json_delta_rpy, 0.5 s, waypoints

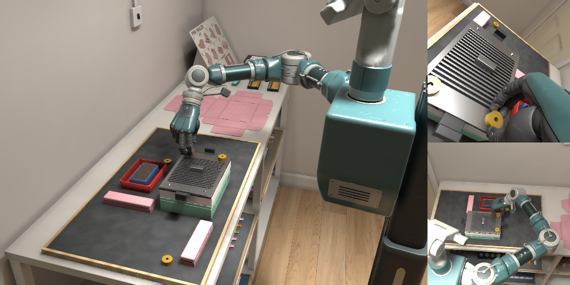R 533 -136 112, -1 -2 -100, -8 100 -2, 17, tips 13 30 125, 24 62 125, 5 62 125, -11 43 56, -22 42 51. Base. Camera 20 855 743, 35 -81 -48, -91 -41 2

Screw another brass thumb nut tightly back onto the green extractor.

{"arm": {"position": {"x": 2.0, "y": 1.8, "z": 1.7}, "rotation": {"roll": 0.8, "pitch": -0.7, "yaw": -48.2}, "grip": 0.03, "thumb": {"thumb_x": 3.9, "thumb_y": 18.9, "thumb_z": -6.0}, "index": {"index_x": -1.3, "index_y": -7.2, "index_z": -2.1}, "middle": {"middle_x": 0.0, "middle_y": -8.2, "middle_z": -3.4}, "ring": {"ring_x": 0.7, "ring_y": -0.6, "ring_z": -0.3}, "little": {"little_x": 0.4, "little_y": 0.0, "little_z": 0.0}}, "base": {"forward": 0.1, "left": 0.1, "turn_left": 0.0}}
